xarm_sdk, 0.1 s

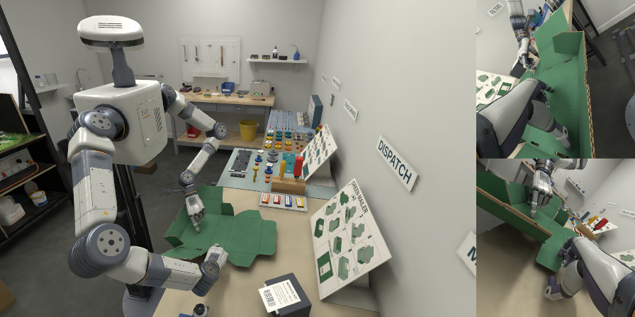R 406 -183 10, 1 35 -94, 1 94 35, 29, tips 17 17 107, 16 77 108, 6 44 74, -10 40 66, -21 39 60. L 260 14 11, 21 -1 -98, -46 88 -10, 76, tips 14 18 119, 15 -102 125, 6 -44 74, -10 -40 66, -21 -39 60. Base. Camera 592 -765 812, -15 87 -47, 98 17 1
right.set_servo_cartesian([405.9, -183.1, 10.4, 159.7, 0.3, 179.3])
right.set_gripper_position(257)
right.move_thumb(16.6, 16.6, 106.8)
right.move_index(16.1, 77.3, 107.7)
right.move_middle(6.0, 43.9, 74.3)
right.move_ring(-10.1, 40.2, 66.0)
right.move_little(-21.4, 39.3, 59.8)
left.set_servo_cartesian([260.4, 14.0, 11.3, -174.0, 10.3, -151.4])
left.set_gripper_position(674)
left.move_thumb(13.7, 18.0, 118.7)
left.move_index(15.1, -102.4, 124.6)
left.move_middle(6.4, -43.8, 73.9)
left.move_ring(-9.7, -39.9, 66.1)
left.move_little(-21.3, -38.9, 59.8)
base.move(0.0, 0.0, 0.0)

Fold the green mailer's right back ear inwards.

right.set_servo_cartesian([407.2, -176.6, 9.8, 159.7, 0.1, 179.3])
right.set_gripper_position(255)
right.move_thumb(16.7, 16.6, 106.8)
right.move_index(16.2, 77.5, 107.8)
right.move_middle(6.0, 43.9, 73.7)
right.move_little(-21.1, 39.3, 59.8)
left.set_servo_cartesian([259.8, 20.1, -0.7, -174.1, 10.2, -151.3])
left.set_gripper_position(545)
left.move_thumb(18.4, 16.7, 120.3)
left.move_index(18.1, -91.4, 127.4)
left.move_middle(6.4, -43.8, 74.6)
left.move_ring(-9.8, -39.9, 66.2)
left.move_little(-20.5, -38.9, 59.0)
